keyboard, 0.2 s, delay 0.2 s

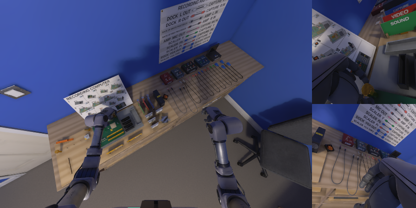R 331 679 212, 0 100 0, -2 0 100, 32, tips 15 23 124, 23 70 125, 5 70 126, -13 70 122, -33 70 109. L -363 853 273, 0 100 -1, -29 -1 -96, 16, tips 16 -26 124, 22 -69 125, 5 -45 63, -12 -41 56, -28 -39 51. Base. Head 0 66. Camera 926, 0 91 41, 100 0 0

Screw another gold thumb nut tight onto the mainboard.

L> r1 s1 q24 thumb -1 0 0 middle 0 0 4 ring 0 0 3 little 0 0 3
